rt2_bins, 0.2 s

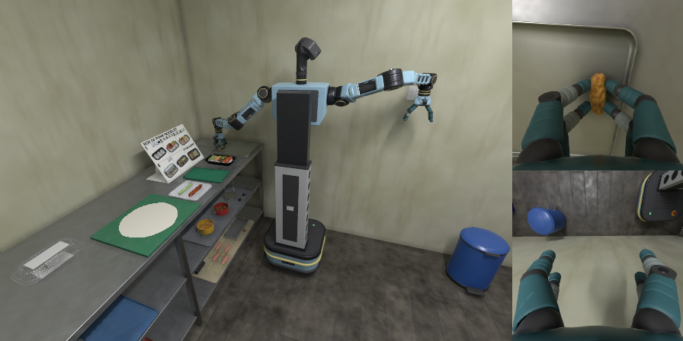R 215 -671 1134, 0 0 -100, 0 100 0, 112, tips 19 -66 131, 19 66 131, -19 66 131, -19 -66 131. L 182 689 821, 1 -1 -100, -2 100 -1, 16, tips 19 17 131, 19 -15 131, -19 -16 130, -19 16 131. Base. Camera -1490 -344 1576, 82 35 -45, 37 -93 -5

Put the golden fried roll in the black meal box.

0 128 128 128 128 128 128 0 128 128 128 128 128 128 128 128 128 128 128 128 128 128 128 128 128 128 255 128 128 128 128 128 128 128 128 128 128 128 128 128 128 128
